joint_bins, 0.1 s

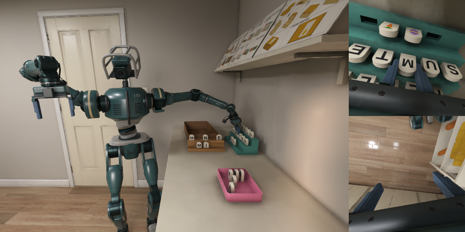R joints -14 130 33 108 -49 90 -146, 372 -303 1187, 0 0 -100, 0 100 0, 110. L joints 71 106 -99 60 -79 52 -156, 178 826 904, 11 31 -94, -94 35 1, 35. Torso joints 408. Base. Camera 1163 -30 1315, -93 30 -21, 32 95 -2

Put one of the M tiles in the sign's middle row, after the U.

128 128 128 128 128 128 128 255 128 127 126 127 129 126 128 57 128 128 128 128
